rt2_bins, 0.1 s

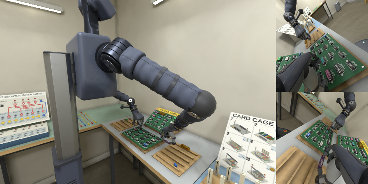R 425 -189 43, 0 0 -100, -1 100 0, 29, tips 17 18 107, 16 77 108, 6 45 63, -11 43 56, -22 42 51. L 404 105 39, 0 0 -100, 0 100 0, 37, tips 15 -11 112, 15 -82 113, 6 -44 75, -10 -40 66, -21 -39 60. Base. Camera -169 -650 506, 60 78 -18, 79 -61 0

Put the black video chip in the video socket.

0 130 152 128 128 128 129 219 128 128 128 128 128 128 128 128 128 128 128 128 128 128 128 129 152 128 128 128 129 158 128 128 128 128 128 128 128 128 128 128 128 128 128 128 128 128 128 128
